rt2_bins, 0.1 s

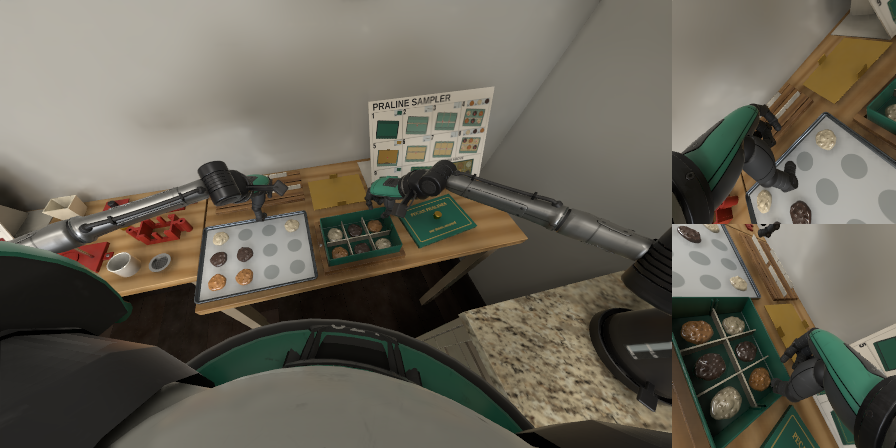R 484 -54 92, 3 0 -100, 56 83 2, 16, tips 15 25 124, 15 69 126, 7 43 73, -10 40 65, -21 39 59. L 432 252 121, -1 0 -100, -100 -9 1, 35, tips 15 -12 111, 15 -82 112, 6 -43 74, -10 -40 66, -21 -39 60. Base. Head 8 56. Camera 73 10 611, 55 8 -83, 14 -99 0

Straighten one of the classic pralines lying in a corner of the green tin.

0 130 129 128 129 130 126 210 128 128 128 128 128 128 128 128 128 128 128 128 128 128 128 128 128 128 128 128 128 162 128 128 128 128 128 128 128 128 128 128 128 128 128 128 128 128 128 128 128 128
